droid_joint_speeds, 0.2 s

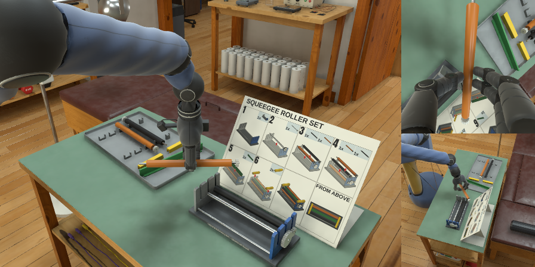R joints 39 131 -56 121 -52 23 88, 341 -773 950, 21 5 -98, 96 19 22, 16, tips 0 -20 175, 15 19 178, -15 19 178. Torso joints 557. Base. Camera -484 -975 1548, 84 18 -51, 20 -98 -1

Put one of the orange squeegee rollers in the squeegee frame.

[0.39, 0.20, -0.46, -0.07, 0.12, -0.25, 0.92, 0.99, 0.000, 0.000, 0.000, 0.000, 0.000, 0.000, 0.000, 0.000, 0.000, 0.000, 0.000, 0.000, 0.00]
